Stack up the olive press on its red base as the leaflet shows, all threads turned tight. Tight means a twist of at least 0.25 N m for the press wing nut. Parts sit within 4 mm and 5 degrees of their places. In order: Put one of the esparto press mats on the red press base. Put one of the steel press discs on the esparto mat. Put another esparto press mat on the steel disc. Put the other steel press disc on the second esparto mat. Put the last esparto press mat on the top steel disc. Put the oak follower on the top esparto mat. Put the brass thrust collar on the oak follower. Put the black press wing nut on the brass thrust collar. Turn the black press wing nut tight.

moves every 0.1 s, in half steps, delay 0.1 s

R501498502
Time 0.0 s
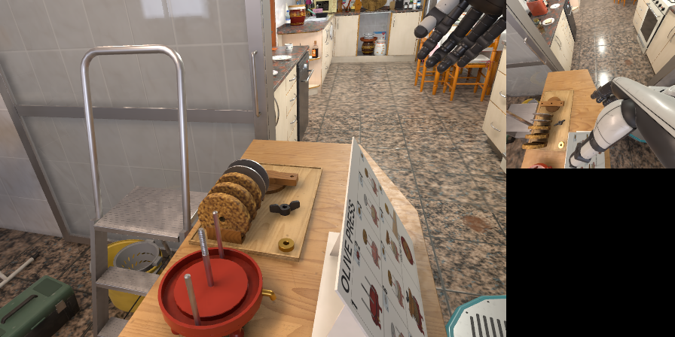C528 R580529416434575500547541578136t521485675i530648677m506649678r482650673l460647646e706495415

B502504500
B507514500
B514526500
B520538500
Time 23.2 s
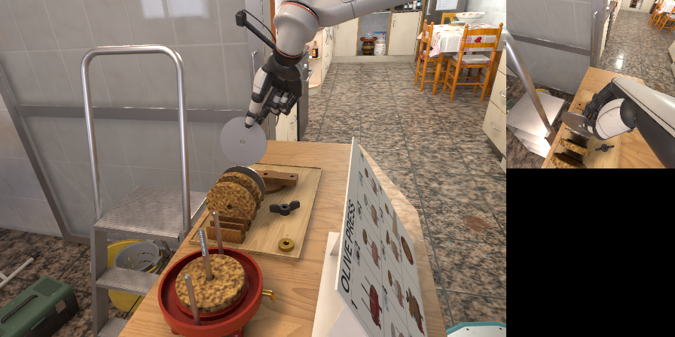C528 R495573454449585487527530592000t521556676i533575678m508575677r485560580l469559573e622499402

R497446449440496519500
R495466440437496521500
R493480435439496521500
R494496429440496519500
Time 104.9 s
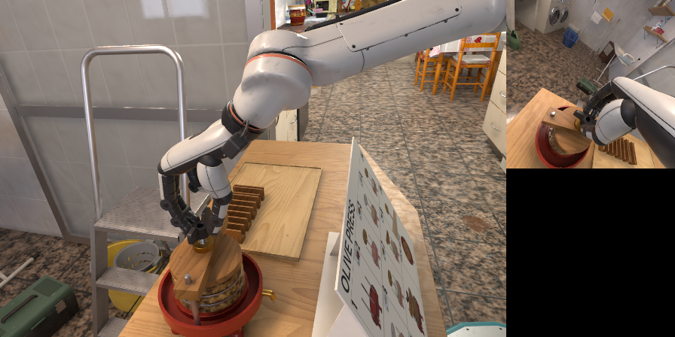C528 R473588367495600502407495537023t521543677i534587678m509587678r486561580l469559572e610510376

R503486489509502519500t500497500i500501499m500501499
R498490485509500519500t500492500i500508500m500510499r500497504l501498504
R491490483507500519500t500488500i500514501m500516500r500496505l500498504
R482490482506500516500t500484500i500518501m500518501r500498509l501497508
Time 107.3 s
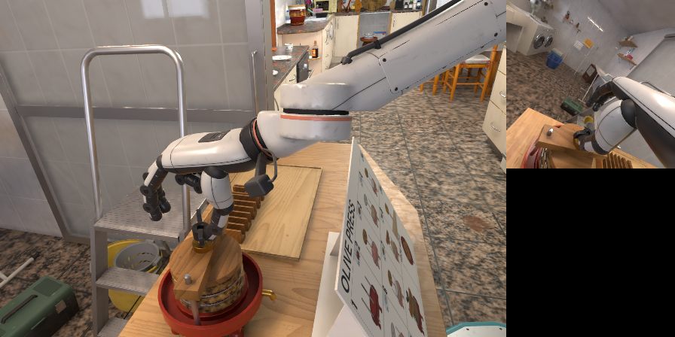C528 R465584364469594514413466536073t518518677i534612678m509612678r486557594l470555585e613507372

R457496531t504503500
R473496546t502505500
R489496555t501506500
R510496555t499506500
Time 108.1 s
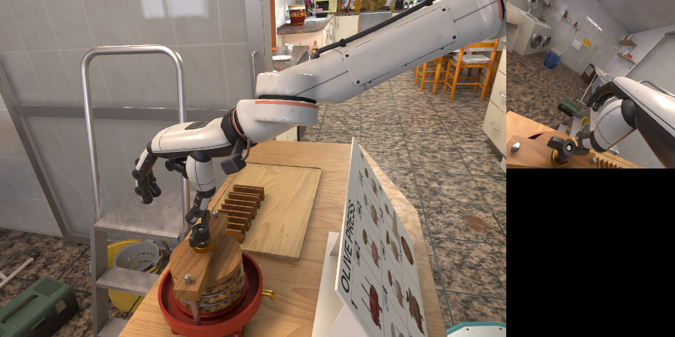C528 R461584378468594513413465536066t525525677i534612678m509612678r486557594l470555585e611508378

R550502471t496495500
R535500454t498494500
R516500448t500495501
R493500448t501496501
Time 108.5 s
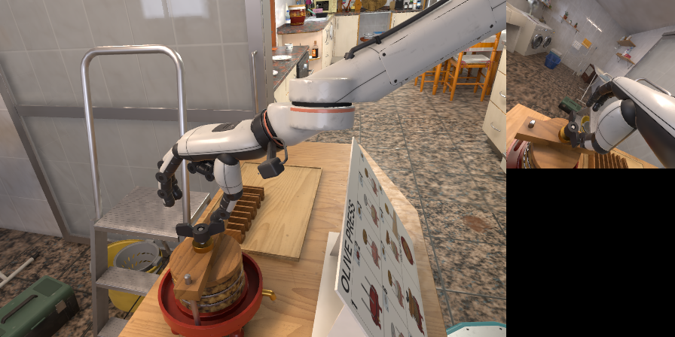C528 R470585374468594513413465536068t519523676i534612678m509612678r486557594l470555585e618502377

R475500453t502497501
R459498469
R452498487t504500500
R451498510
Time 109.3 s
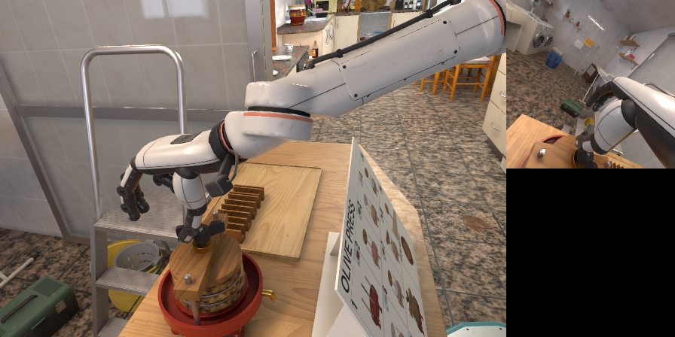C528 R456586369470594514413467536074t524517677i534612678m509612678r486557594l470555585e606515374

R531496549t498505499
R548498535t496503499
R556500517t495501499
R554502493t495498500
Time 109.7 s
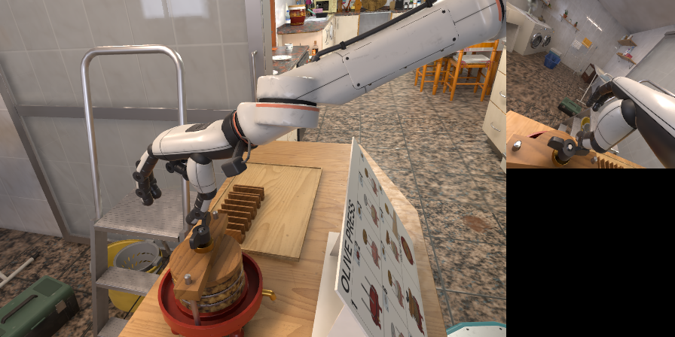C528 R461585378468594513413465536066t525525676i534612678m509612678r486557594l470555585e611508378

R546502479t497496500
R533500474t498495501
R520500477t500495501
R510498486t501496501
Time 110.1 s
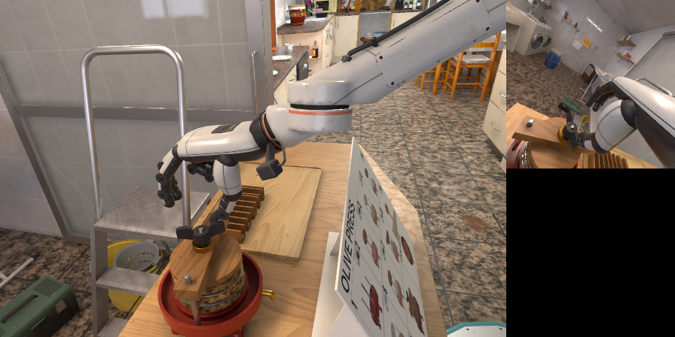C528 R470586375468594513413465536067t519523676i534612678m509612678r486557594l470555585e618502377

Rt502497500
Rt502497500
hold
Rt502498500
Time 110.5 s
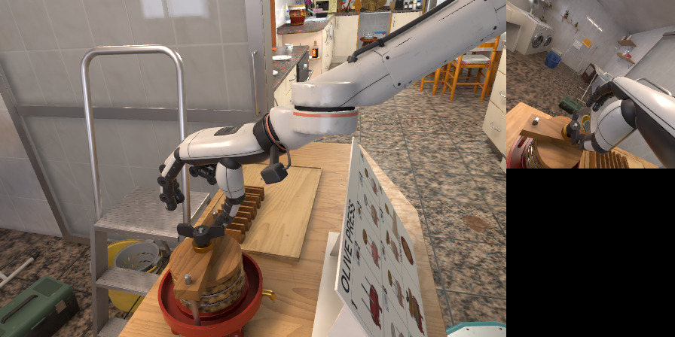C528 R471586374468594514413465536071t520520677i534612678m509612678r486557594l470555585e618502377

Rt502499500
hold
hold
R503498489t502500500
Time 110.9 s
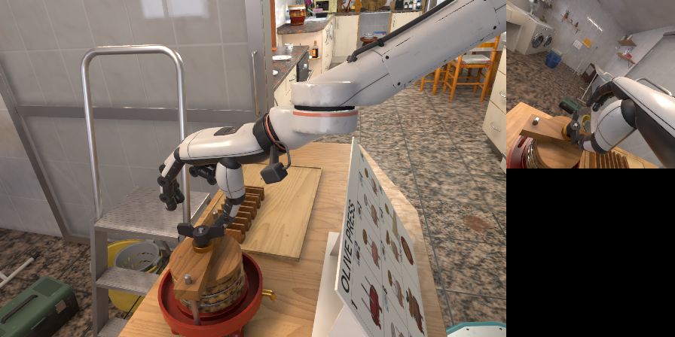C528 R471586374468594513413466536071t521519677i534612678m509612678r486557594l470555585e618502377

R504500474
R495500461
R482498457t502500500
R465498464
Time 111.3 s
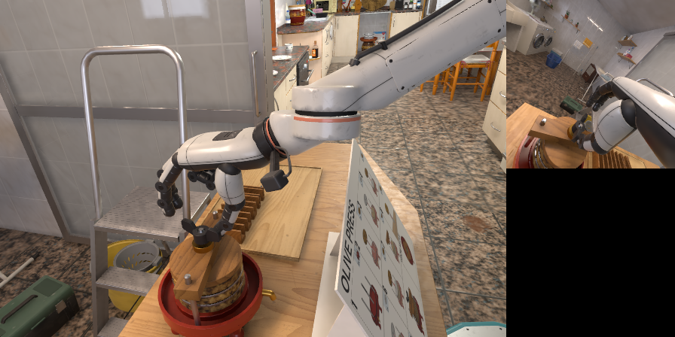C528 R470586369468594513413466536071t521520676i534612678m509612678r486557594l470555585e617503375

R454498478
R450498499t502502500
R452496519
R465496540
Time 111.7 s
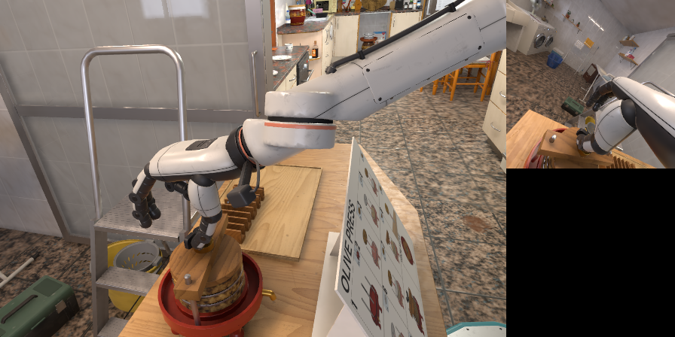C528 R461587364469594514413466536073t522518677i534612678m509612678r486557594l470555585e609512372

R478496552t500504500
R500496556
R519496554t498504500
R539496543t496503500
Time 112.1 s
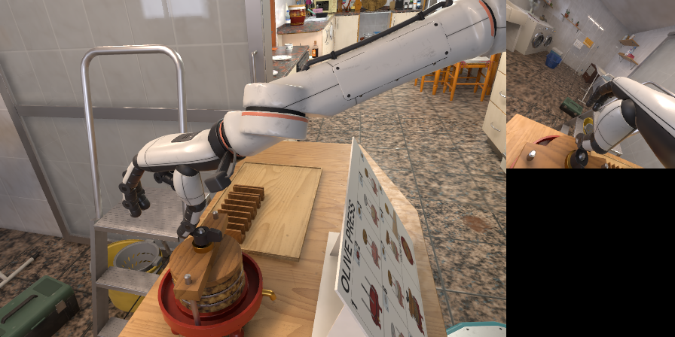C528 R455587373469594513413466536071t525520677i534612678m509612678r486557594l470555585e606515375

R552500528
R557502505t495499500
R555502485t497497500
R543500467t498496500
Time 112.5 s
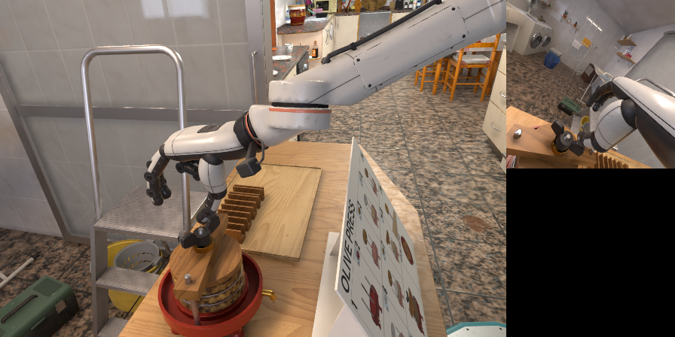C528 R465587379468594513413465536065t521525677i534612678m509612678r486557594l470555585e614506378

R529500461t499495500
R515500463t500495500
R506500473
R502498486t502497500
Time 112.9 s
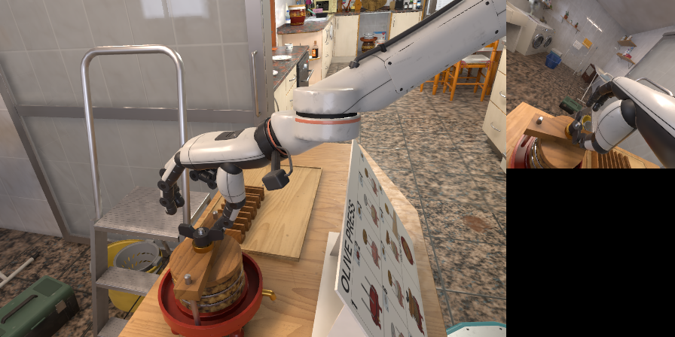C528 R471587371468594514413465536069t519522676i534612678m509612678r486557594l470555585e618502376

Rt502497501
R502496501t503498501
Rt503499501
Rt503500500
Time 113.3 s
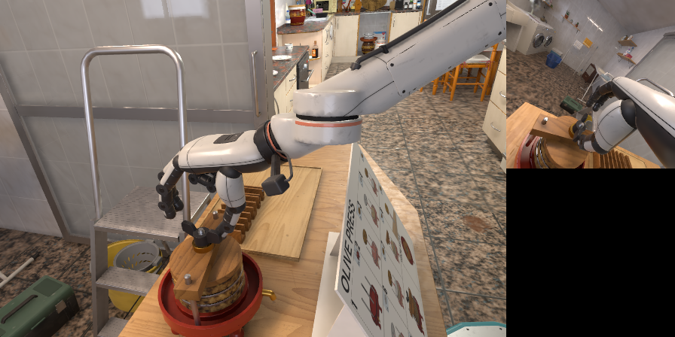C528 R471587369468594514413466536072t519519677i534612678m509612678r486557594l470555585e618503375

Rt503500500
Rt503501500
R502496499
hold
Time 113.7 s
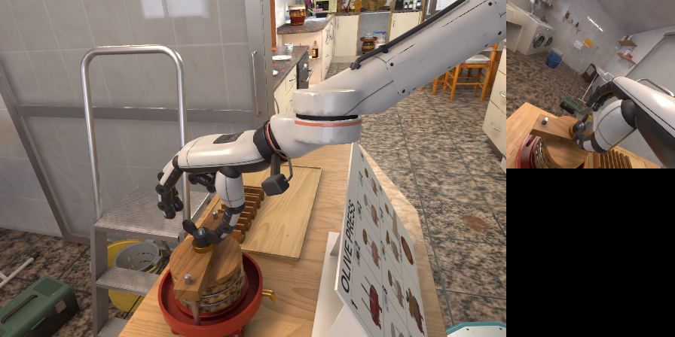C528 R471587369468594514413466536072t521519677i534612678m509612678r486557594l470555585e618503375

Rt502502499
hold
hold
R501496498
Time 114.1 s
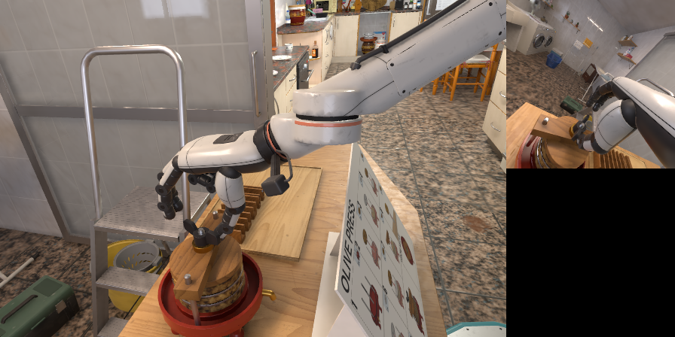C528 R471587369468594514413466536071t522520676i534612678m509612678r486557594l470555585e618503375

R500496494
R498498491
R498498491t501502500
R498498491
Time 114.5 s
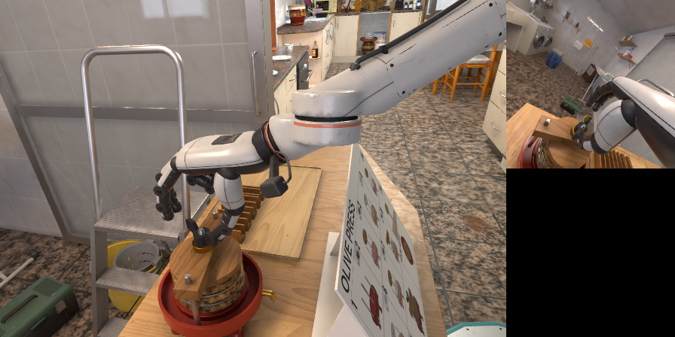C528 R470587368468594514413465536071t522520676i534612678m509612678r486557594l470555585e617503374

R498498491
R498498493
R496498493t502501501
R496496493
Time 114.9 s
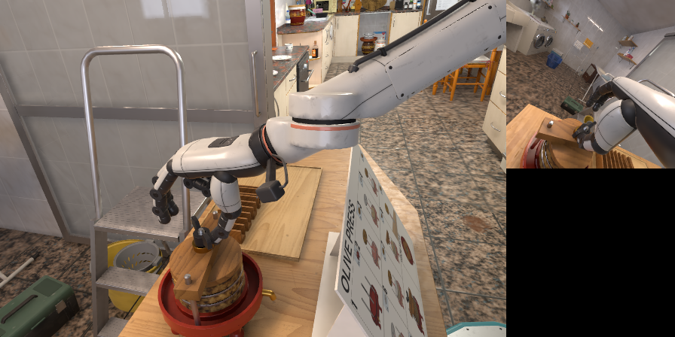C528 R469587366468594514413466536070t521521676i534612678m509612678r486557594l470555585e616505373

R496498493
R495498494t502500500
R493498496
R493498496
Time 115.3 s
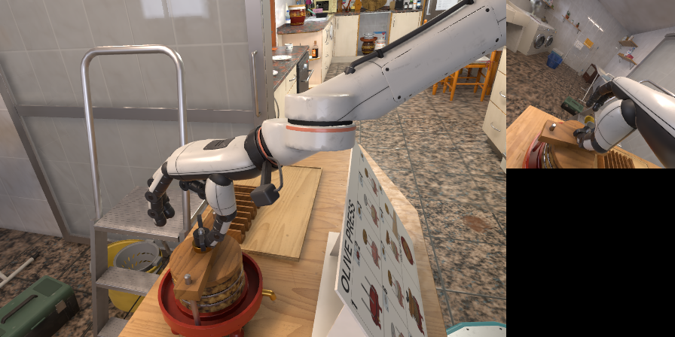C528 R468587364468594514413466536070t521521677i534612678m509612678r486557594l470555585e615506373

R493498496
R493496496
R492496498t501501500
R492496498
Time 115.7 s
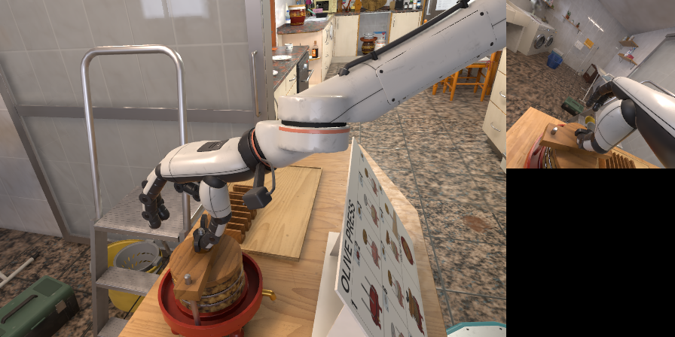C528 R466587363469594514413466536071t521520677i534612678m509612678r486557594l470555585e613508372

R492498500t501502500
R492498500
R491496502
R491498502
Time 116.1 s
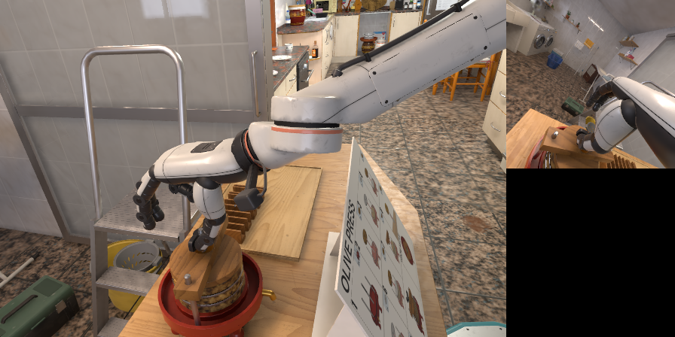C528 R463587363469594513413466536071t521520677i534612678m509612678r486557594l470555585e611510372

R493498502t502503499
R493496504
R491496503t502504499
R491496503t501504500
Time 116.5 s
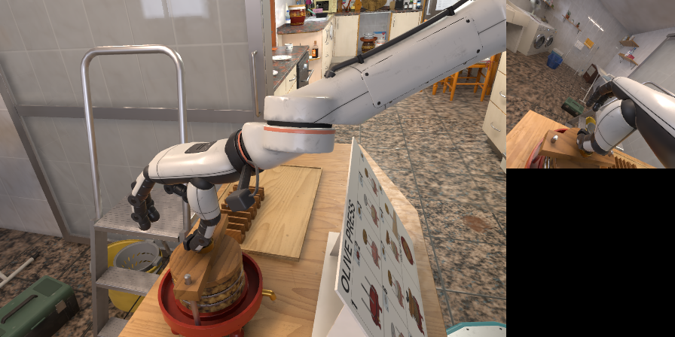C528 R461587363469594513413466536072t522519676i534612678m509612678r486557594l470555585e610512372

R492498506t501505500
R494498506
R491498508t501506500
R491498508t500507500
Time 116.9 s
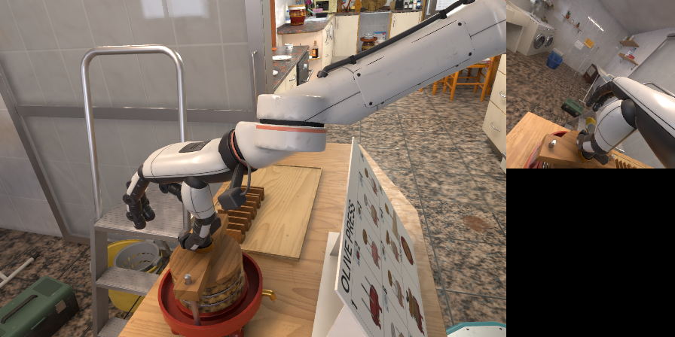C528 R459587363469594513413466536073t522518676i534612678m509612678r486557594l470555585e608513372

R493498510t500508500
R492498512t500509500
R492498512t500511500
R492500514
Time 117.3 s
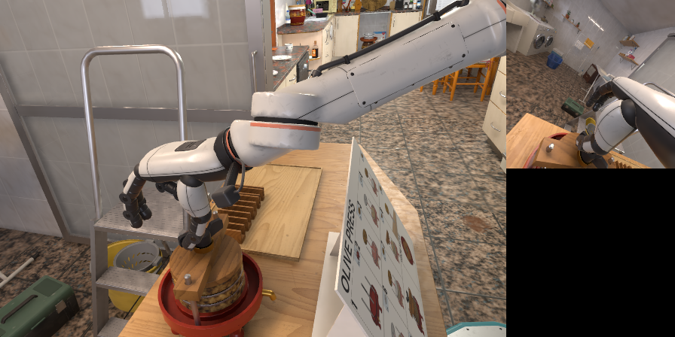C528 R458587364469594513413466536075t522516677i534612678m509612678r486557594l470555585e607515372

R493498515t500513500
R493498517
R493498517t498515499
R492500519t497517499
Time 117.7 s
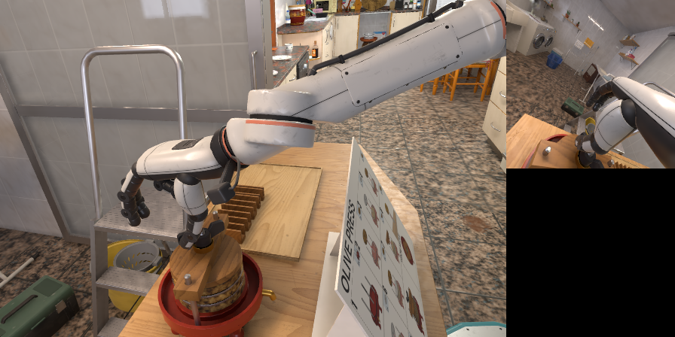C528 R456587366469594513413466536076t524515677i534612678m509612678r486557594l470555585e606516372

R502498501500500500500t496519498
R502500499t495521498
Rt496520498
Rt496518498
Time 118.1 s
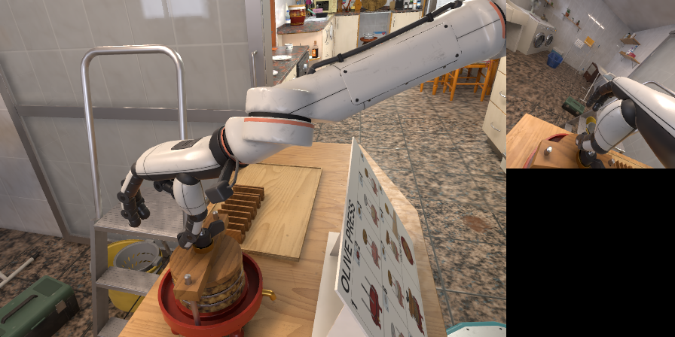C528 R457587365470595512413468537073t523518677i534612678m509612678r486557594l470555585e606516372

Rt496518498
hold
R498494508503498503500t496519497
R507480504503498505500
R514460502504498507500
R520430504
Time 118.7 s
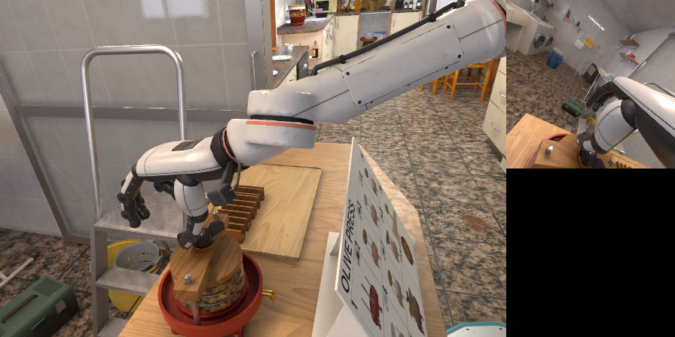C528 R457587364469594513413466536069t522522676i534612678m509612678r486557594l470555585e607515372

R527414506
R550416509501498502500t499497501
R575426506503498505500t502487502
R589430508503500505500t503486502
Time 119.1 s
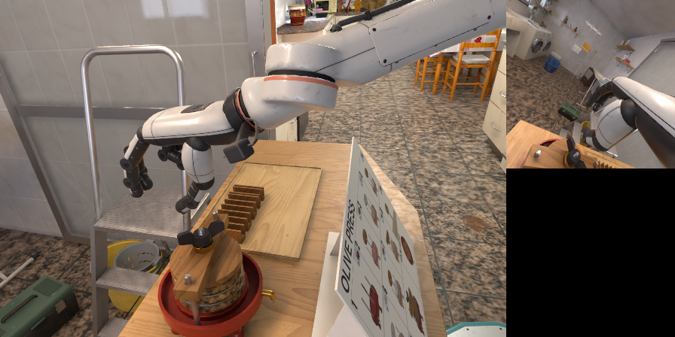C528 R463571366465593514414463535055t518536674i534612678m509612678r486557594l470555585e615505374

R588438508503500505500t502490501
R583444509503500503500
R573450508501500502500
R554464508502502501500
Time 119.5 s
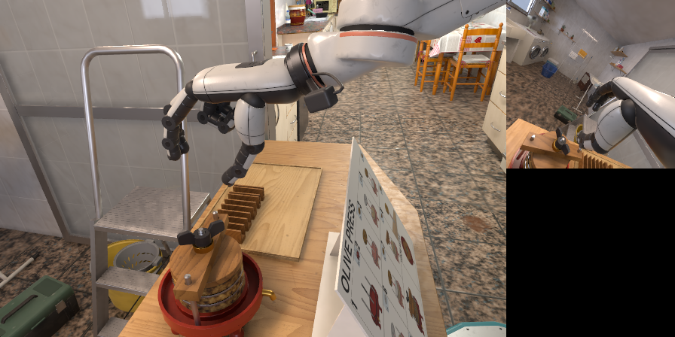C528 R481557367460590516416457533069t521521676i534612678m509612678r486557594l470555585e634491377

R532480505
R514492502501500498500
hold
hold
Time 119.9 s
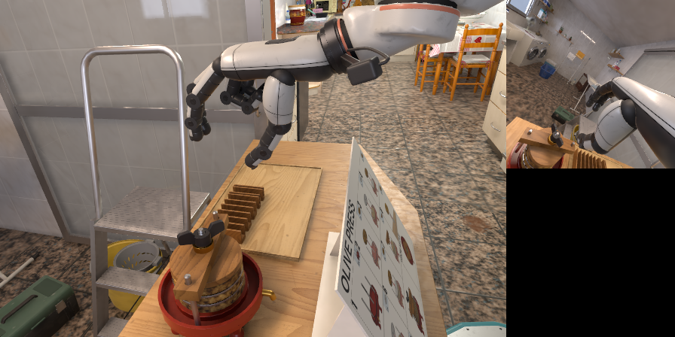C528 R488552368459590517417455533070t521521677i534612678m509612678r486557594l470555585e642487378

hold
hold
hold
hold
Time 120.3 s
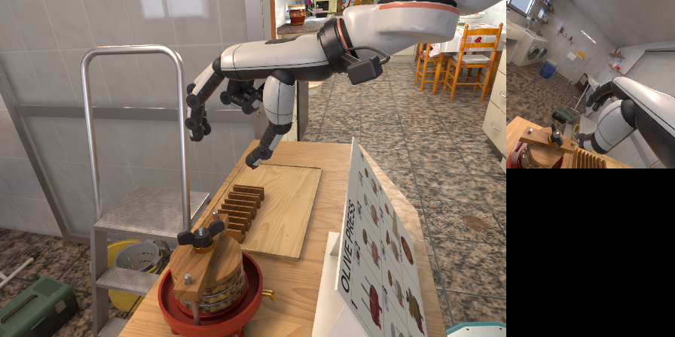C528 R488552368459590517417456533070t521521677i534612678m509612678r486557594l470555585e642487378

hold
hold
hold
hold
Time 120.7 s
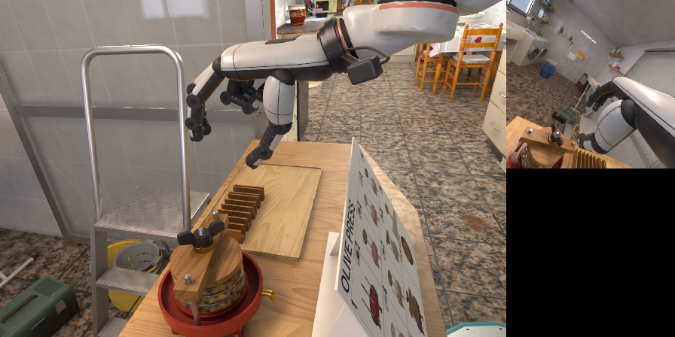C528 R488552368459590517417456533070t521521677i534612678m509612678r486557594l470555585e642487378

hold
hold
hold
hold
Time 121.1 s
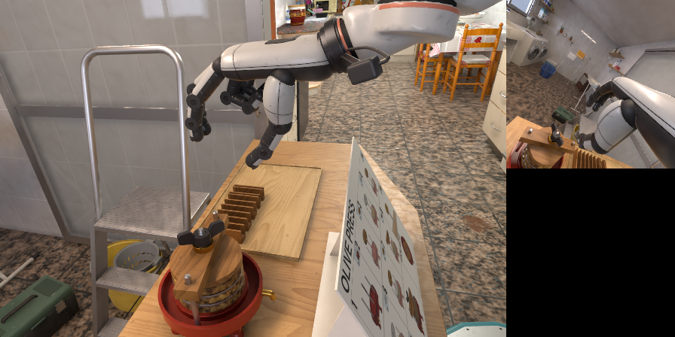C528 R488552368459590517417456533070t521521677i534612678m509612678r486557594l470555585e642487378

done
